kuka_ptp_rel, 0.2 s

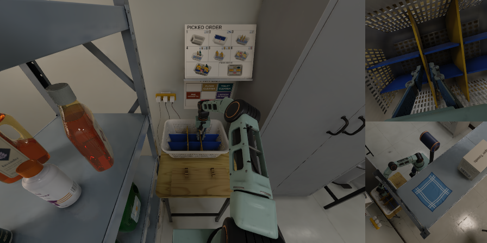R joints 15 71 32 60 -37 59 18, 675 0 815, 0 -1 -100, 0 100 -1, 20. Torso joints 390. Base. Head 0 40. Camera 5 135 1536, 76 0 -65, 0 -100 0

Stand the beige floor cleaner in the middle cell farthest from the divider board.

PTP_REL {A1 0.49, A2 -3.75, A3 0.58, A4 1.29, A5 1.40, A6 2.40, A7 -0.35}
